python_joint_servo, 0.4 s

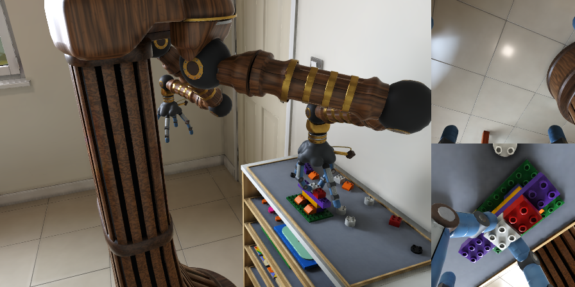R joints 52 83 -118 127 65 -72 -94, 491 -194 94, 3 -1 -100, -99 10 -3, 24, tips 0 -23 177, 129 0 171, 0 21 176, -116 0 177. L joints 10 44 92 104 -44 -99 38, 250 731 14, 0 0 -100, 86 -50 0, 195, tips 0 110 179, 110 0 179, 0 -110 179, -110 0 179. Torso joints 412. Base. Camera -238 -1031 767, 36 83 -42, 91 -41 -4
right.servo_j([0.913, 1.457, -2.065, 2.222, 1.135, -1.263, -1.632])
right.gripper.move(0.024)
right.move_thumb(0.000, -0.023, 0.177)
right.move_index(0.129, 0.000, 0.171)
right.move_middle(0.000, 0.021, 0.176)
right.move_ring(-0.116, 0.000, 0.177)
left.servo_j([0.181, 0.760, 1.608, 1.817, -0.774, -1.726, 0.663])
left.gripper.move(0.195)
left.move_thumb(0.000, 0.110, 0.179)
left.move_index(0.110, 0.000, 0.179)
left.move_middle(0.000, -0.110, 0.179)
left.move_ring(-0.110, 0.000, 0.179)
torso.move(0.412)
base.move(0.000, 0.000, 0.000)

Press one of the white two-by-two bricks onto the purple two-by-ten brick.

right.servo_j([0.910, 1.444, -2.080, 2.208, 1.121, -1.255, -1.635])
right.gripper.move(0.009)
right.move_thumb(0.000, -0.001, 0.163)
right.move_index(0.130, 0.000, 0.171)
right.move_middle(0.000, -0.011, 0.156)
right.move_ring(-0.116, 0.000, 0.176)
left.servo_j([0.181, 0.761, 1.606, 1.819, -0.775, -1.728, 0.663])
